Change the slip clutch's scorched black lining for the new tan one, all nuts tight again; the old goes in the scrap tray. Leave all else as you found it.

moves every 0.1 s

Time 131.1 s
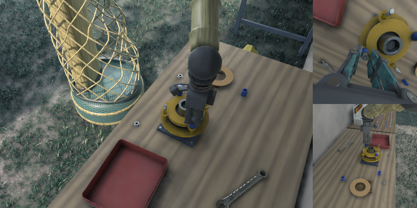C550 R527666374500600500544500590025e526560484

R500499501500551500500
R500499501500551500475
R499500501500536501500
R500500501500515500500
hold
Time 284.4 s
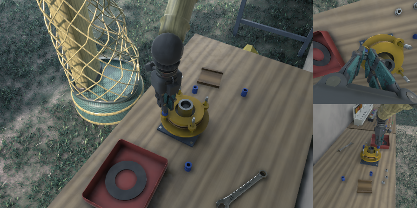C550 R504666388500600500588500548013e529555493

hold
R499500501
R499500501500495500500
R500499501500476500500
R500499501500458500500
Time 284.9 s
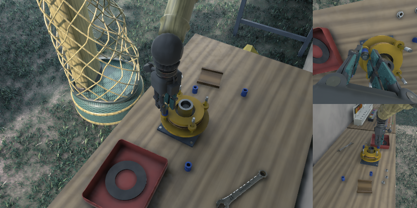C550 R504666388500600500580500561025e529555492

R500499501500451500500
R499500501500449500500
R499499500500449500500
R500499500500449500500
R501499501500449500500
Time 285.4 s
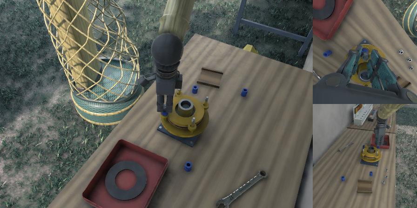C550 R504666388500600500498500600025e528551490

R500499501500448499500e495487493
R499499501500447499500
R499499501500447500500
R500500501500447500500
R501499500500446500500e494486493
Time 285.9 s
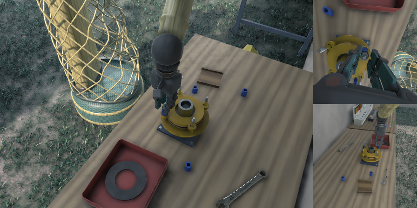C550 R504666388500600500416500554025e525545487

R500499500500447500500
R499499501500447500500
R499499501500447499500
R501499501500447499500
R500499501500446500500e489482488
